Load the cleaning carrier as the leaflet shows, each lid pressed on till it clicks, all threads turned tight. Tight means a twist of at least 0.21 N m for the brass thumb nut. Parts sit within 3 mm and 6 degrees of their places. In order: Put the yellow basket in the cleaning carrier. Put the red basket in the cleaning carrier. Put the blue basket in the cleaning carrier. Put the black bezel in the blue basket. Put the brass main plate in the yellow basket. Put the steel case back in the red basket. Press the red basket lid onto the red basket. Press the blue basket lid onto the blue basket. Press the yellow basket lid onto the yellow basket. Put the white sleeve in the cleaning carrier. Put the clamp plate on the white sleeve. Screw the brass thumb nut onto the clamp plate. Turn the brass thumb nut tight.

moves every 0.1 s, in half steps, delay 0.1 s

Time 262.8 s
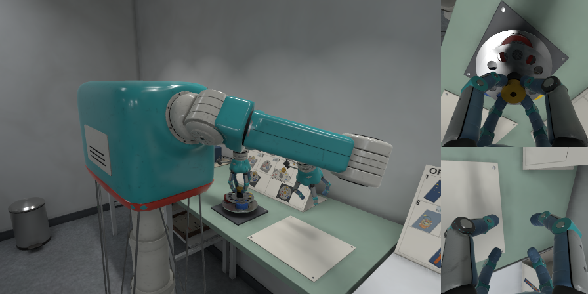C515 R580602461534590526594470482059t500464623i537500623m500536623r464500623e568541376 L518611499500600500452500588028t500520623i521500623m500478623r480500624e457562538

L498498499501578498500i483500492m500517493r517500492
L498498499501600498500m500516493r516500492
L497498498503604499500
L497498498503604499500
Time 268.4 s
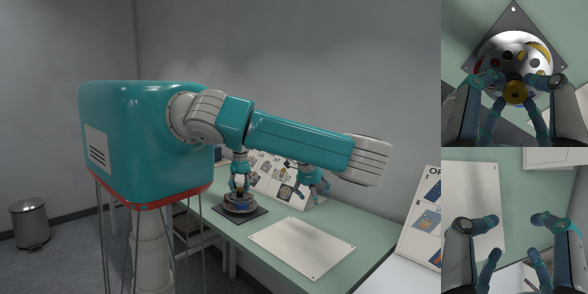C515 R580602461534590526594470482059t500464623i537500623m500536623r464500623e568541376 L518612499500600500572500569039t500526623i526500623m500474623r474500623e460552542

L500498500500396500500
L498496499500396500500t500499500i497500500m500503500r502500500
L499496497498396499500t500496500i495500500m500505500r505500500
L498498499498398499500i495500500m500505500
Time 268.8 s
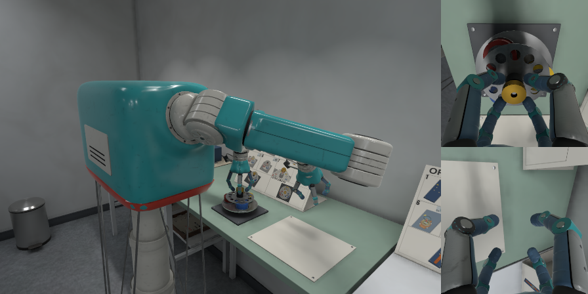C515 R580602461534590526594470482059t500464623i537500623m500536623r464500623e568541376 L518612499500600500491500600037t500525623i525500623m500475623r475500623e458559539

L498498499499430502500t500496500i495500500m500505500r505500500
Lt500496500i495500500m500503500r505500500
L500498500500496500500t500496501i499500500m500500499r501500500
Lt500499500i496500499m500504499r503500499
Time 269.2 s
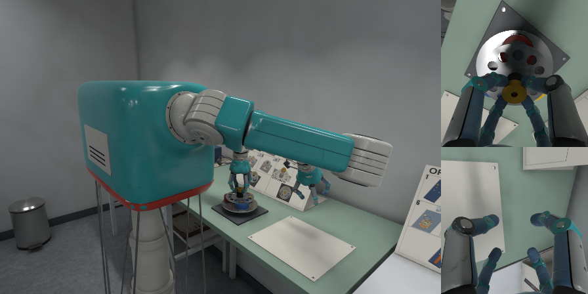C515 R580602461534590526594470482059t500464623i537500623m500536623r464500623e568541376 L518612499500600500452500588030t500521623i521500624m500478624r479500624e457562538

L498498499500502500500t500495497i489500495m500511495r510500495
L498498499501536498500t500491495i483500492m500517493r516500493
L498498499501578498500t500490495i482500491m500518492r517500492
L498498499503600499500
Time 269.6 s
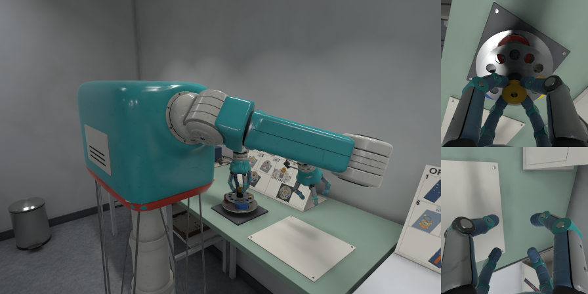C515 R580602461534590526594470482059t500464623i537500623m500536623r464500623e568541376 L518612499501600500480500598026t500520622i520500623m500480623r480500623e458559539

L498498499503604499500
L498496499500604500500
L498496499500604500500
L498498499503606499500
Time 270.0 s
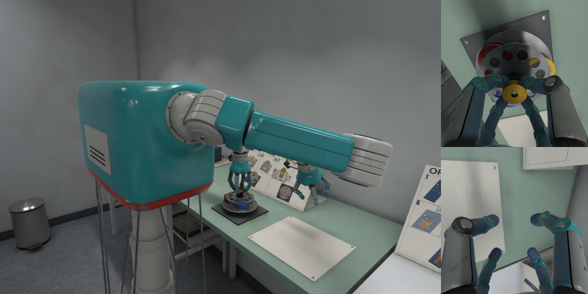C515 R580602461534590526594470482059t500464623i537500623m500536623r464500623e568541376 L518612499500600500547500588026t500520622i519500623m500480623r480500623e459555541

L498498499503606499500
L497498501500604500500
L497498501500604500500
L498498499501606498500e503488502
